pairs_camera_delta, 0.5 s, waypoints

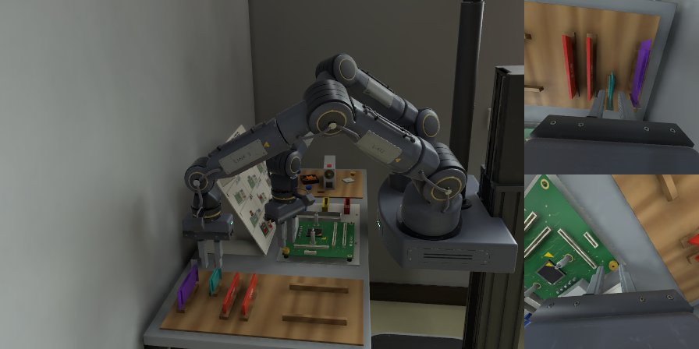R 65 177 1321, 5 94 35, -69 28 -67, 26. L -120 210 1168, 5 93 35, -98 -2 19, 24. Base. Camera 679, -5 -94 -35

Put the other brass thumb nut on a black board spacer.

R: position x=+32 y=-63 z=+53 rotation rx=-0.7 ry=-13.4 rz=-5.0 grip=+3 | L: position x=+0 y=+0 z=+0 rotation rx=-0.1 ry=+0.0 rz=+0.0
